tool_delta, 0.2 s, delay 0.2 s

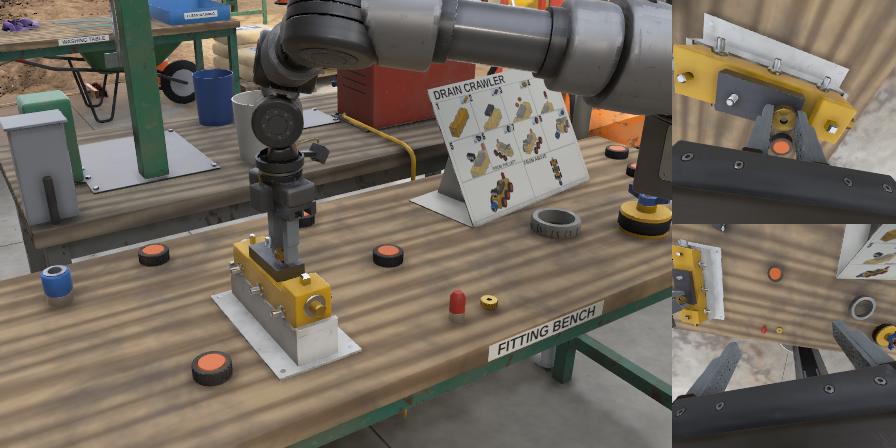R 149 200 1151, 0 100 0, 60 0 80, 110. L -84 483 938, 0 100 0, 60 0 -80, 25. Base. Camera 1448, -1 42 91, 100 1 0

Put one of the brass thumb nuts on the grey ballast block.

R500500500 L500500500500500498516 B500500500
